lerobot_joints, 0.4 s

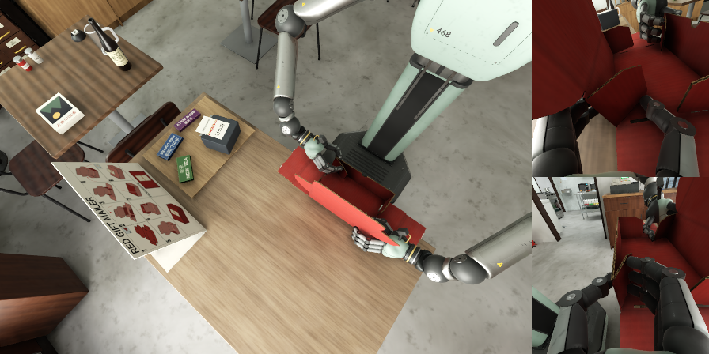R joints 36 53 -70 90 -34 40 114, 435 -87 45, -4 96 -27, 100 4 1, 15, tips 0 -13 141, 23 17 145, 0 19 144, -23 16 144. L joints 51 37 -76 58 -43 49 92, 570 104 26, 2 -94 -33, -95 9 -30, 58, tips 0 39 145, 23 -38 146, 0 -38 146, -23 -38 146. Torso joints 768. Base. Camera 865 -19 894, -24 -28 -93, -64 77 -6
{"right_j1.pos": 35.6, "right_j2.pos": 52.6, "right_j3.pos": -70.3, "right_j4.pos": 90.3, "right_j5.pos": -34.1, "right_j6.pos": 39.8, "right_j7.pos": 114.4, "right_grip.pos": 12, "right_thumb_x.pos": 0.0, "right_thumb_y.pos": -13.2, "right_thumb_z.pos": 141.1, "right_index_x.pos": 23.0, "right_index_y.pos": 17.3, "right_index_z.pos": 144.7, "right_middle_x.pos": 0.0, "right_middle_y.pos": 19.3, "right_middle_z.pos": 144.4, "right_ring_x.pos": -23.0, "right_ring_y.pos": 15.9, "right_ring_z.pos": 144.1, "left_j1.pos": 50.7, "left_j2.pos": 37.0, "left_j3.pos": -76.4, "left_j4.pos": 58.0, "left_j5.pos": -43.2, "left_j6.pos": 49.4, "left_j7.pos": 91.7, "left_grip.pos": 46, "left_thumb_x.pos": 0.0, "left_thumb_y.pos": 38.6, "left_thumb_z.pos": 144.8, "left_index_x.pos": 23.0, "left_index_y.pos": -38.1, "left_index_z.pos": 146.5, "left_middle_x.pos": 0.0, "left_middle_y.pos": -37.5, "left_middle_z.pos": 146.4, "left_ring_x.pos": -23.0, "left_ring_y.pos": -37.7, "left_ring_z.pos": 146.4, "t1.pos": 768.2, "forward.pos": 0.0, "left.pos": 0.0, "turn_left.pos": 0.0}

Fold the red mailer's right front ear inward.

{"right_j1.pos": 35.8, "right_j2.pos": 52.6, "right_j3.pos": -70.3, "right_j4.pos": 90.0, "right_j5.pos": -34.2, "right_j6.pos": 39.9, "right_j7.pos": 114.4, "right_grip.pos": 0, "right_thumb_x.pos": 0.0, "right_thumb_y.pos": -4.1, "right_thumb_z.pos": 138.8, "right_index_x.pos": 23.0, "right_index_y.pos": 6.8, "right_index_z.pos": 142.9, "right_middle_x.pos": 0.0, "right_middle_y.pos": 12.6, "right_middle_z.pos": 144.0, "right_ring_x.pos": -23.0, "right_ring_y.pos": 9.1, "right_ring_z.pos": 143.6, "left_j1.pos": 49.9, "left_j2.pos": 36.9, "left_j3.pos": -76.5, "left_j4.pos": 57.9, "left_j5.pos": -41.9, "left_j6.pos": 48.1, "left_j7.pos": 90.4, "left_grip.pos": 53, "left_thumb_x.pos": 0.0, "left_thumb_y.pos": 46.7, "left_thumb_z.pos": 145.8, "left_index_x.pos": 23.0, "left_index_y.pos": -35.6, "left_index_z.pos": 146.6, "left_middle_x.pos": 0.0, "left_middle_y.pos": -37.9, "left_middle_z.pos": 146.4, "left_ring_x.pos": -23.0, "left_ring_y.pos": -38.1, "left_ring_z.pos": 146.5, "t1.pos": 767.4, "forward.pos": 0.0, "left.pos": -0.1, "turn_left.pos": 0.0}
